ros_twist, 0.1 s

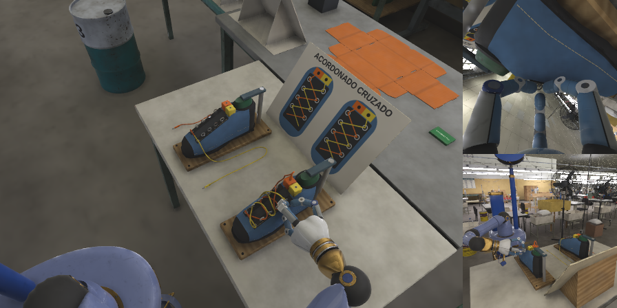R 601 -17 138, 14 94 -31, -98 9 -18, 12, tips 0 -14 132, 12 7 132, -12 7 132. Base. Camera 279 -277 856, 31 53 -79, 86 -50 0

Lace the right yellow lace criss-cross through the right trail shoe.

twist: {linear: {x: -0.001, y: 0.022, z: -0.003}, angular: {x: 0.02, y: -0.02, z: 0.01}}
gripper: {position: 0.012}
thumb: {thumb_x: 0.000, thumb_y: 0.000, thumb_z: 0.000}
index: {index_x: 0.000, index_y: 0.000, index_z: 0.000}
middle: {middle_x: 0.000, middle_y: 0.000, middle_z: 0.000}
cmd_vel: {linear: {x: 0.000, y: 0.000}, angular: {z: 0.00}}
